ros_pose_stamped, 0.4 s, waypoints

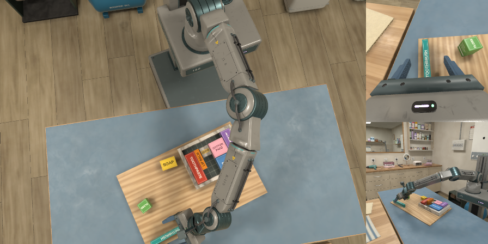R 724 -381 64, 7 -71 -70, -99 -11 0, 84. Base. Camera 564 -270 1105, -19 7 -98, 36 93 -1
pose: {position: {x: 0.7243, y: -0.3806, z: 0.0642}, orientation: {x: 0.686, y: -0.615, z: 0.288, w: 0.261}}
gripper: {position: 0.0836}
base: {forward: 0.0000, left: 0.0000, turn_left: 0.000}

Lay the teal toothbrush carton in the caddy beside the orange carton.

pose: {position: {x: 0.7277, y: -0.3869, z: 0.0417}, orientation: {x: 0.689, y: -0.611, z: 0.291, w: 0.258}}
base: {forward: -0.0001, left: 0.0000, turn_left: 0.000}
